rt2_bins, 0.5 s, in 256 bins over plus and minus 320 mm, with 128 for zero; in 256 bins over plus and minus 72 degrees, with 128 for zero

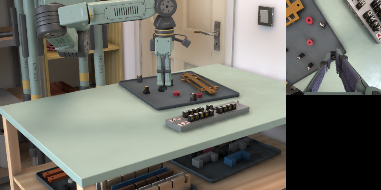R 631 198 93, 0 0 -100, 84 -54 0, 12. Base. Camera 2009 -460 534, -88 37 -31, 39 92 -2

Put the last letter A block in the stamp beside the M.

0 147 141 129 128 128 49 239 128 128 128
